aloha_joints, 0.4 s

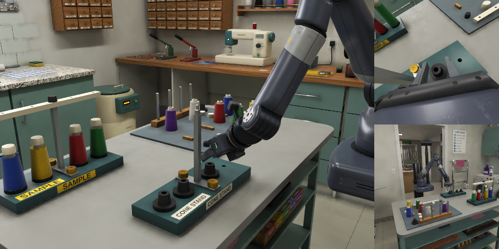R joints -56 49 101 -81 49 140, 447 279 894, 74 -23 -63, -29 -96 0, 43. Torso joints 522. Base. Camera -34 1047 1274, 56 -77 -31, -81 -59 -1
[-0.981, 0.849, 1.767, -1.407, 0.857, 2.450, 0.39, 0.522, 0.000, 0.000, 0.000]

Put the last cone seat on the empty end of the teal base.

[-0.919, 0.790, 1.823, -1.461, 0.823, 2.439, 0.39, 0.522, 0.000, 0.000, 0.000]
